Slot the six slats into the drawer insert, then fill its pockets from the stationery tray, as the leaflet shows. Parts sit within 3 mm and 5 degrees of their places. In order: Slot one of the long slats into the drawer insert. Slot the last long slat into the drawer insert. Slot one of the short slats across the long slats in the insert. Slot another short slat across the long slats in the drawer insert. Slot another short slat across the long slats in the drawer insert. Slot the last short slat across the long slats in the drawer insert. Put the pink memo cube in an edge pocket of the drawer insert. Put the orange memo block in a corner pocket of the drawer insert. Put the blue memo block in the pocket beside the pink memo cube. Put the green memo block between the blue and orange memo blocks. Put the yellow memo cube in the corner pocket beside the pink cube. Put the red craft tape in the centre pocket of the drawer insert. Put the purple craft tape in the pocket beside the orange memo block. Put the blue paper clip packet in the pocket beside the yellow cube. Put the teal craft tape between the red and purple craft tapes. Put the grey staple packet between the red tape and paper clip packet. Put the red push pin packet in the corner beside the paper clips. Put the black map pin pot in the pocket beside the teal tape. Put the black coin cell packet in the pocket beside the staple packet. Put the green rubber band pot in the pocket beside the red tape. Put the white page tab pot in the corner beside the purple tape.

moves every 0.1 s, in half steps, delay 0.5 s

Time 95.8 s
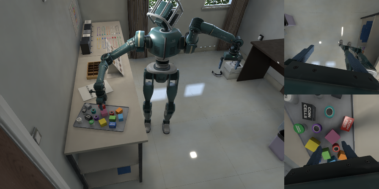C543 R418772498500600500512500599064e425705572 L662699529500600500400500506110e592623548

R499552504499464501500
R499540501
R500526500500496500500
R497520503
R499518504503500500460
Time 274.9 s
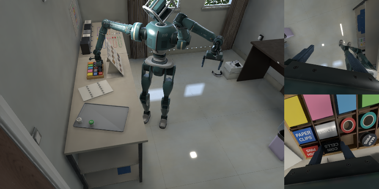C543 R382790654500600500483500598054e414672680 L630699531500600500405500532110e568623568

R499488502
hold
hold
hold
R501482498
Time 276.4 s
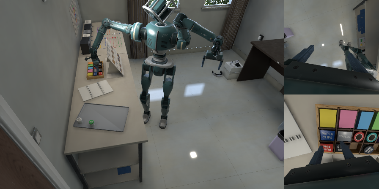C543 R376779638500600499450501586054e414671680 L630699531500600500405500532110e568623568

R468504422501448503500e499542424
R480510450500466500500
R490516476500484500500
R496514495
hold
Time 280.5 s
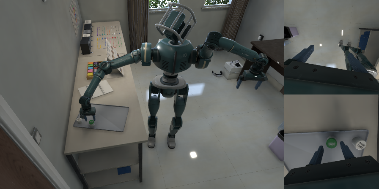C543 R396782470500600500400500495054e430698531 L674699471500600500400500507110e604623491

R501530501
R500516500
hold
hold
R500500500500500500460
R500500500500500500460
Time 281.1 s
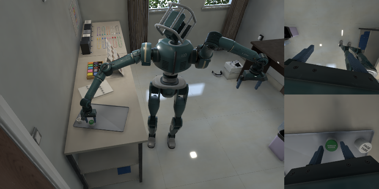C543 R396789471500600500400500495054e431701530 L674699471500600500400500507110e604623491

R500500500500500500460
R500500500500500500460
hold
hold
hold
hold
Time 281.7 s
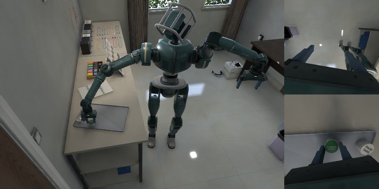C543 R396790471500600500400500495040e432702529 L674699471500600500400500507110e604623491

R500480500
R500460500
R500440500
R501430504500502500500
R506434534500508500500
R515446568499514499500
R520468597499518499500
R523490611500520497500
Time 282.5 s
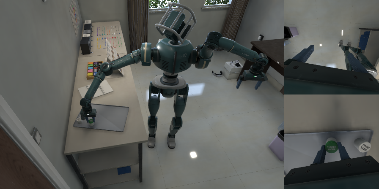C543 R396786471500600500400500495038e430700531 L674699471500600500400500507110e604623491

R525502615501522499500
R525502615501524499500
R525502618500524497500e517430566
R525500615500522497500e521438562
R523500606501520499500e521450548
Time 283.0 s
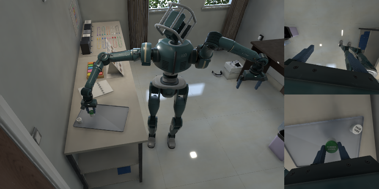C543 R399770484499600499400499504038e426685548 L674699471500600500400500507110e604623491

R520502589501518499500
R512510559501512499500
R506518528
R502514510
hold
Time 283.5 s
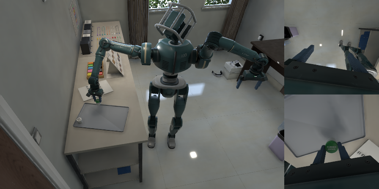C543 R406771516500600499403500525038e429666567 L674699471500600500400500507110e604623491

R500500500500502500500
R500500500
hold
B499500500
B496498500
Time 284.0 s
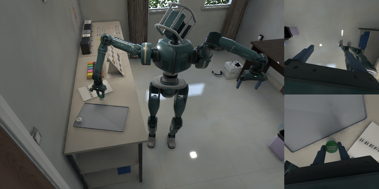C543 R409774529500600500406500533038e431661571 L674699471500600500400500507110e604623491

B489496499
B481494498
B472491497
B465488497
B459486496
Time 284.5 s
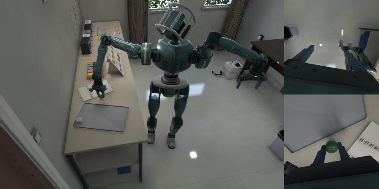C543 R409774530500600500406500534038e431661571 L674699471500600500400500507110e604623491

B453484496
B448483495
B443481495
B439480495
B436479494
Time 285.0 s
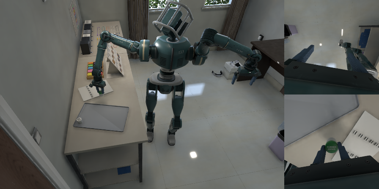C543 R405774545500600500406500535038e428661585 L670699485500600500400500508110e601623503

B434478494
B434478494
B435478494
B435478494
B438479494
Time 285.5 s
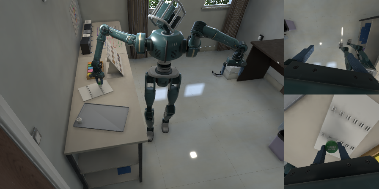C543 R397774580500600500407500537038e421661617 L660699514500600500400500510110e592623532

B441481495
B446482495
B451483496
B456485496
B461487496
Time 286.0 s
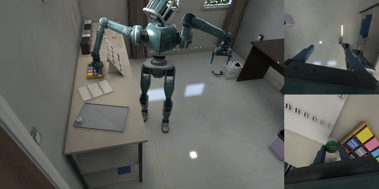C543 R388774621500600500408500539038e413661657 L650699549500600500401500512110e582623569

B469490497
B477492498
R500500497502500501500 B484495499
R500500497 B492497499
hold
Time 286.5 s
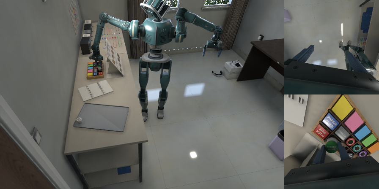C543 R382774652500600500409501541038e408661690 L643699576500600500401500514110e575623598

hold
hold
hold
hold
hold
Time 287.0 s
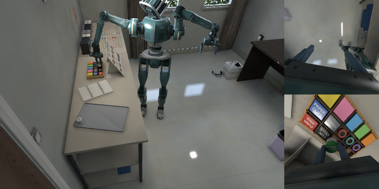C543 R380774663500600500409500541038e406661703 L640699585500600500401500515110e572623610

hold
hold
hold
hold
hold
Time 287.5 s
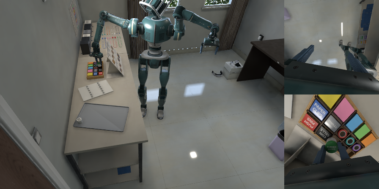C543 R380774663500600500409500541038e406661703 L640699585500600500401500515110e572623610

hold
R500510513
R501520524499500502500
R501534524
R500542518
R500546510
R500546503500502500500
R502536501
R500522500
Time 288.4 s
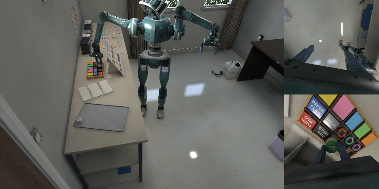C543 R380776665499600500409500541038e406661703 L640699585500600500401500515110e572623610

R500512500
hold
hold
hold
hold
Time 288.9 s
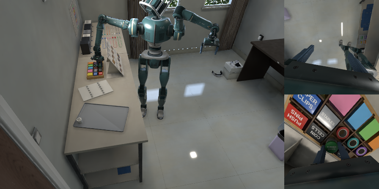C543 R380787668499600499409500542038e403667698 L640699585500600500401500515110e572623610

hold
hold
hold
R500502500
hold
R500502500500500500510
R500500500500500500508
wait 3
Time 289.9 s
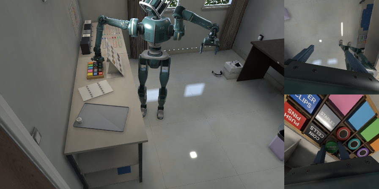C543 R380789668499600499409500542038e402669697 L640699585500600500401500515110e572623610

hold
R498480499
R494460495500498500500
R468452482499492502500
R438456465500488500504
R413474452500482500500
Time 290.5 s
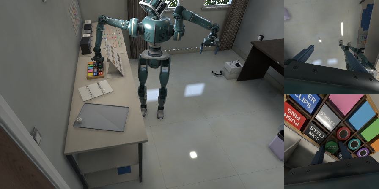C543 R380789668499600499409500542046e402669697 L640699585500600500401500515110e572623610

R399494443500478500503
R395502439500478500500
R398502442500480500500
R407502449502480501500
R419502457503482503500
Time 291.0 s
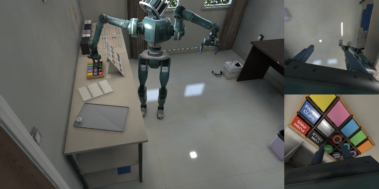C543 R371779663499600499407499536050e403666700 L640699585500600500401500515110e572623610

R443508469502488501500
R468518482502494501500
R487516494
R496508499
hold
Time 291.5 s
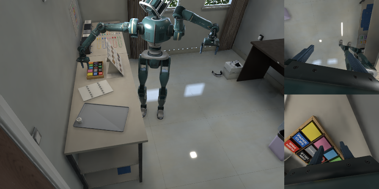C543 R344779648500600499401500516053e399683684 L640699585500600500401500515110e572623610

hold
hold
B502501500
B507502500
B513504500
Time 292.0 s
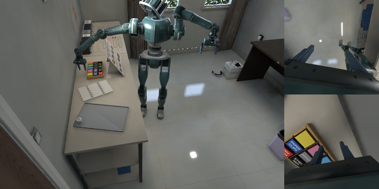C543 R338782644500600500401500512053e399694673 L640699585500600500401500515110e572623610

B519507500
B525509500
B531511500
B536512500
B541514499
B546515499
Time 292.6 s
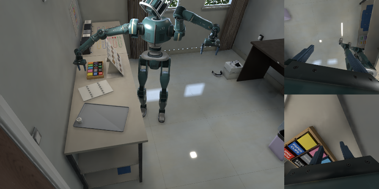C543 R339782640500600500401500513053e400694670 L641699581500600500401500515110e573623607

B551517500
B554518500
B558520500
B561521499
B564522499
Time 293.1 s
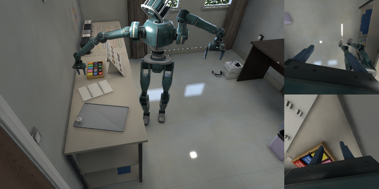C543 R343782621500600500401500513053e403694652 L644699561500600500401500515110e576623588

B565522500
B567523500
B567523499
B568523499
B568523500
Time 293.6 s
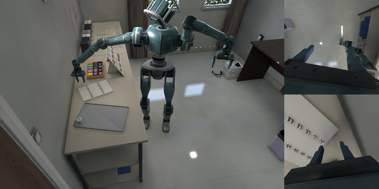C543 R348782588500600500401500513053e409694620 L650699528500600500401500515110e582623556

B567523500
B566522500
B564522499
B561521499
B559520500
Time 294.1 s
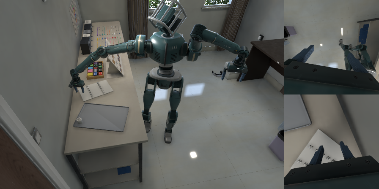C543 R355782550500600500401500513053e416694582 L657699489500600500401500515110e588623518

B556519500
B553518500
B548516499
B543514500
B538513500
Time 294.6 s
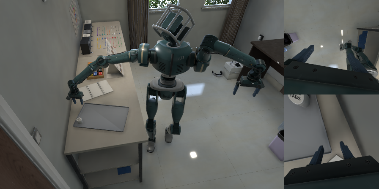C543 R362782513500600500401500513053e422694545 L663699452500600500401500515110e595623480

B532511500
B527509499
B521507500
B515506500
B509503500
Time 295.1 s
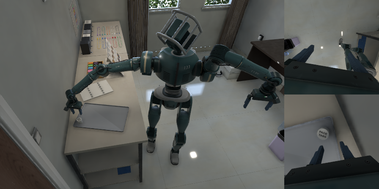C543 R366782485500600500401500513053e427694516 L668699424500600500401500515110e600623451

hold
hold
hold
hold
hold
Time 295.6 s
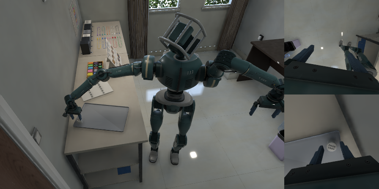C543 R369782473500600500401500513053e430694502 L670699411500600500401500515110e602623437

hold
hold
hold
hold
hold
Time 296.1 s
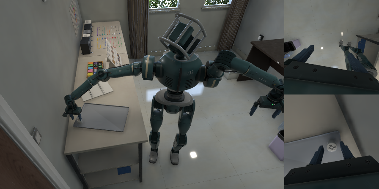C543 R369782473500600500401500513053e430694501 L670699411500600500401500515110e602623436

hold
hold
R505516517
R507530529499498502500
R505534522
R502530507
R502520501
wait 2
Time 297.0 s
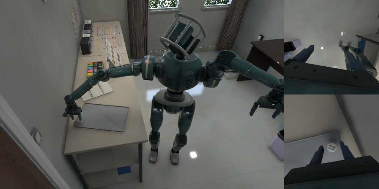C543 R369783474500600500401500513053e430694502 L670699411500600500401500515110e602623436

R500500500500500500460
R500500500500500500460
R500500500500500500460
R500500500500500500460
R500500500500500500490
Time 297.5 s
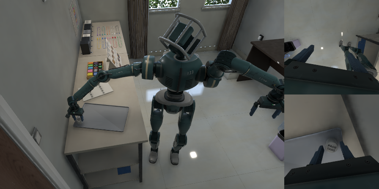C543 R370789477499600499401499512053e431697501 L670699411500600500401500515110e602623436

R500500500500500500490
R500500500500500500490
hold
hold
hold
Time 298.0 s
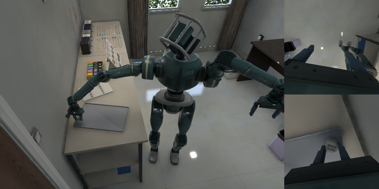C543 R370789477499600499401499512038e430697501 L670699411500600500401500515110e602623436

hold
R500478500
R500454500
R502428501500502500500
R513418503501504498500
R543440517501514498500
R574472529498526499500
R593488537498532499500
R610496543498538499500
R617500546500540497500e526436554
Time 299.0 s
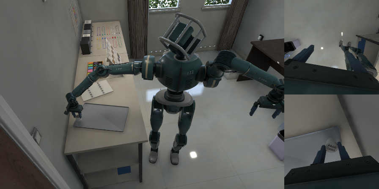C543 R370777477499600500401499513038e429689507 L670699411500600500401500515110e602623436

R614500544500538497500
R590506535500530497500
R556516523501520496500
R526518509500510497500
hold
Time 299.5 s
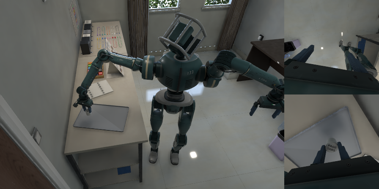C543 R393771486498600500408498540038e433669525 L670699411500600500401500515110e602623436

R502502501
hold
hold
B499500500
B495498500
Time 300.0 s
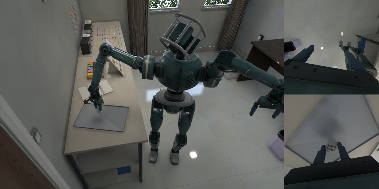C543 R410774492500600500418500557038e437660530 L670699411500600500401500515110e602623436

B490496500
B484495500
B479493500
B474491500
B469489500
B464487500
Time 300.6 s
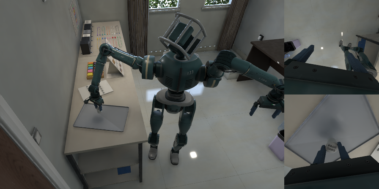C543 R410774493500600500418500557038e436660531 L670699411500600500401500515110e602623437

B459486501
B455484501
B451483500
B448482500
B444481500
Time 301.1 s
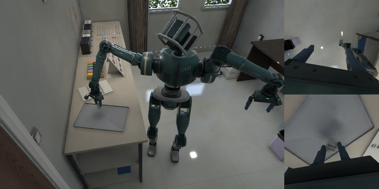C543 R407774506500600500418500557038e434660544 L668699424500600500401500515110e600623450

B441479500
B438478500
B436477501
B434477501
B432477500
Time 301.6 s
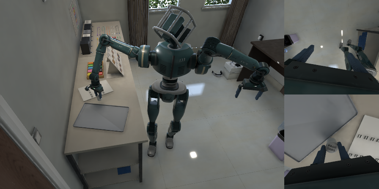C543 R403774532500600500418500557038e429660570 L663699451500600500401500515110e595623476

B431476500
B431476500
B432476501
B431476501
B432476500
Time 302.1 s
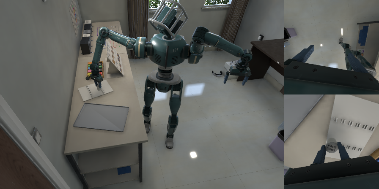C543 R396774568500600500418500557038e423660606 L656699487500600500401500515110e589623512

B434477500
B435477500
B437478501
B440479500
B443480500
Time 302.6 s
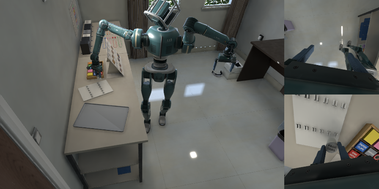C543 R389774607500600500417500556038e415660645 L649699527500600500401500515110e582623552

B445481500
B449482501
B453484501
B457485500
B462487500
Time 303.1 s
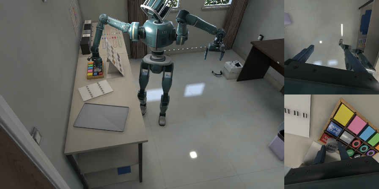C543 R382774644500600499417500556038e408660682 L643699564500600500401500515110e575623589

B467488500
B472490500
B476492500
B482494500
B487496500
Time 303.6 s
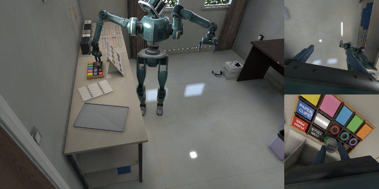C543 R377774672500600500417500556038e403660710 L637699593500600500401500515110e570623617

B493497500
hold
hold
hold
hold
